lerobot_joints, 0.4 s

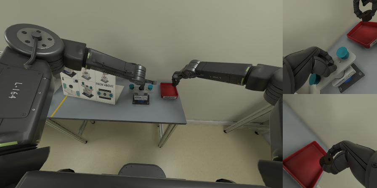R joints 102 40 -120 84 -108 39 -131, 647 -212 101, 0 0 -100, 99 15 0, 27, tips 13 18 104, 20 58 106, 6 58 106, -9 36 47, -18 35 43. L joints 112 16 -125 100 64 -55 95, 559 19 123, -1 1 -100, -100 4 1, 9, tips 21 -32 102, 20 -50 104, 5 -57 105, -8 -35 47, -18 -35 43. Torso joints 705. Base. Head 3 49. Camera 134 1 552, 66 3 -75, 5 -100 0
{"right_j1.pos": 101.7, "right_j2.pos": 40.0, "right_j3.pos": -120.5, "right_j4.pos": 84.2, "right_j5.pos": -107.6, "right_j6.pos": 39.2, "right_j7.pos": -130.9, "right_grip.pos": 34, "right_thumb_x.pos": 13.1, "right_thumb_y.pos": 18.0, "right_thumb_z.pos": 104.2, "right_index_x.pos": 20.4, "right_index_y.pos": 58.0, "right_index_z.pos": 105.5, "right_middle_x.pos": 5.9, "right_middle_y.pos": 57.7, "right_middle_z.pos": 105.5, "right_ring_x.pos": -8.8, "right_ring_y.pos": 36.0, "right_ring_z.pos": 47.3, "right_little_x.pos": -18.1, "right_little_y.pos": 34.7, "right_little_z.pos": 42.9, "left_j1.pos": 111.8, "left_j2.pos": 16.1, "left_j3.pos": -125.2, "left_j4.pos": 100.3, "left_j5.pos": 64.4, "left_j6.pos": -54.6, "left_j7.pos": 95.0, "left_grip.pos": 11, "left_thumb_x.pos": 20.7, "left_thumb_y.pos": -31.6, "left_thumb_z.pos": 101.9, "left_index_x.pos": 19.9, "left_index_y.pos": -50.2, "left_index_z.pos": 103.6, "left_middle_x.pos": 4.6, "left_middle_y.pos": -56.5, "left_middle_z.pos": 104.8, "left_ring_x.pos": -8.3, "left_ring_y.pos": -35.3, "left_ring_z.pos": 47.1, "left_little_x.pos": -18.4, "left_little_y.pos": -35.0, "left_little_z.pos": 42.8, "t1.pos": 705.1, "forward.pos": 0.0, "left.pos": 0.0, "turn_left.pos": 0.0, "pan.pos": 2.8, "tilt.pos": 48.7}

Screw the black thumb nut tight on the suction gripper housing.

{"right_j1.pos": 101.8, "right_j2.pos": 39.8, "right_j3.pos": -120.5, "right_j4.pos": 84.3, "right_j5.pos": -107.9, "right_j6.pos": 39.4, "right_j7.pos": -130.4, "right_grip.pos": 15, "right_thumb_x.pos": 14.0, "right_thumb_y.pos": 32.2, "right_thumb_z.pos": 101.3, "right_index_x.pos": 19.1, "right_index_y.pos": 50.2, "right_index_z.pos": 103.3, "right_middle_x.pos": 5.2, "right_middle_y.pos": 50.9, "right_middle_z.pos": 103.0, "right_ring_x.pos": -9.0, "right_ring_y.pos": 36.2, "right_ring_z.pos": 47.2, "right_little_x.pos": -17.8, "right_little_y.pos": 34.7, "right_little_z.pos": 42.8, "left_j1.pos": 111.8, "left_j2.pos": 18.9, "left_j3.pos": -125.4, "left_j4.pos": 101.5, "left_j5.pos": 63.3, "left_j6.pos": -50.4, "left_j7.pos": 89.1, "left_grip.pos": 0, "left_thumb_x.pos": 17.2, "left_thumb_y.pos": -56.8, "left_thumb_z.pos": 88.6, "left_index_x.pos": 17.4, "left_index_y.pos": -39.4, "left_index_z.pos": 99.5, "left_middle_x.pos": 4.1, "left_middle_y.pos": -38.9, "left_middle_z.pos": 96.7, "left_ring_x.pos": -8.4, "left_ring_y.pos": -34.9, "left_ring_z.pos": 47.6, "left_little_x.pos": -18.2, "left_little_y.pos": -35.3, "left_little_z.pos": 42.4, "t1.pos": 705.2, "forward.pos": 0.0, "left.pos": 0.1, "turn_left.pos": 0.0, "pan.pos": 2.9, "tilt.pos": 48.7}
